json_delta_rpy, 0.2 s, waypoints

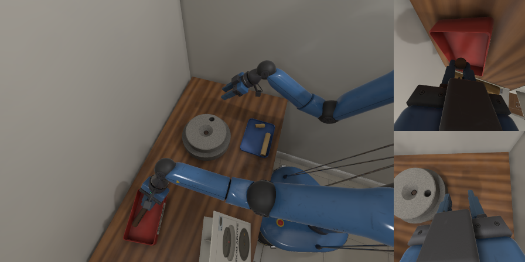R 664 -141 157, 66 25 -71, 36 -93 0, 42. L 705 465 90, 21 57 -79, -97 3 -24, 22. Base. Camera 428 429 861, 31 -39 -87, -86 -51 -8

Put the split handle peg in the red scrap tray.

{"right": {"position": {"x": -0.4, "y": -0.3, "z": 0.2}}, "left": {"position": {"x": -0.1, "y": -1.1, "z": -24.0}, "rotation": {"roll": -0.1, "pitch": -0.2, "yaw": -0.3}, "grip": 0.00}, "base": {"forward": 0.0, "left": 0.1, "turn_left": 0.0}}
